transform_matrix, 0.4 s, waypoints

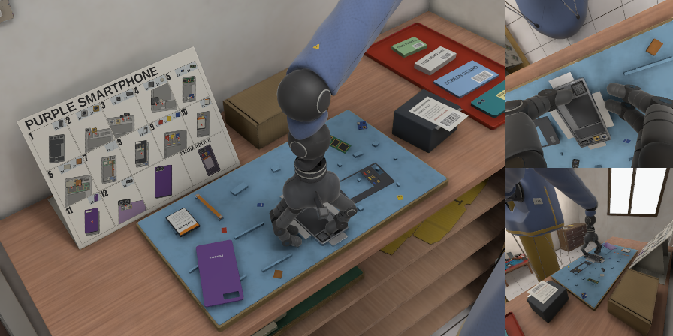R 563 31 30, 0 -2 -100, 54 84 -2, 53, tips 0 -37 161, 15 38 166, -15 39 166. Camera -46 645 1034, 58 -45 -68, -67 -74 -8
matrix: -0.841 0.542 -0.004 0.563 0.542 0.840 -0.021 0.031 -0.008 -0.020 -1.000 0.030; gripper: 0.053; thumb: 0.000 -0.037 0.161; index: 0.015 0.038 0.166; middle: -0.015 0.039 0.166

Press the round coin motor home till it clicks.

matrix: -0.840 0.542 0.004 0.563 0.542 0.840 -0.008 0.031 -0.007 -0.004 -1.000 0.015; gripper: 0.058; thumb: 0.000 -0.042 0.167; index: 0.015 0.039 0.166
